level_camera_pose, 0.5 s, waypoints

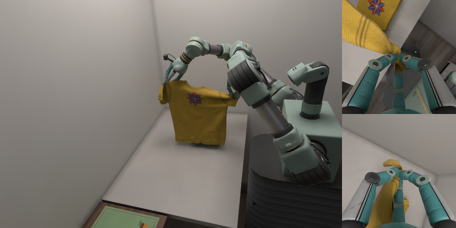R -65 455 1191, -66 74 14, 31 9 95, 1, tips 0 -8 148, 1 7 146, -9 4 148. L 274 513 1080, 1 96 27, 72 -19 67, 0, tips 0 8 147, 6 -5 148, -7 -5 149. Base. Camera 871, -5 48 88, 100 10 0
R484614548434574514531509595001t500500500i500500500m500500500 L569628520501596527572481567000t500500500i500500500m500500500 B500500500

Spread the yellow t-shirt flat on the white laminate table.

R479628535439579511531510595045t500532476i470476466m537479463 L564643507511597520563478574049t500468476i462523461m539523461
